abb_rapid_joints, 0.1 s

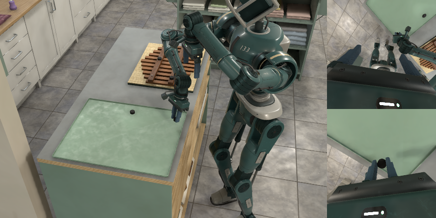R joints 79 20 -103 105 64 -74 76, 414 -17 65, 20 5 -98, 25 -97 0, 25. L joints 116 31 -76 94 -64 114 -108, 398 123 446, 0 0 -100, 0 -100 0, 110. Torso joints 484. Base. Camera 902 1343 1297, -23 -74 -63, -95 31 -1
T_ROB_R: MoveAbsJ [79.4,20.4,-102.6,105.3,63.9,-74.1,76.0], vmax, fine, tool0;
T_ROB_R: g_MoveTo 24.8;
T_ROB_L: MoveAbsJ [115.7,31.2,-75.7,94.2,-63.8,114.3,-108.4], vmax, fine, tool0;
T_ROB_L: g_MoveTo 110.0;
Set_torso [484.0];
Set_base [0.0,0.0,0.0];

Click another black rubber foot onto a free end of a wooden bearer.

T_ROB_R: MoveAbsJ [81.7,29.5,-102.1,116.0,63.8,-76.0,76.7], vmax, fine, tool0;
T_ROB_R: g_MoveTo 0.0;
Set_base [-0.2,0.0,0.0];
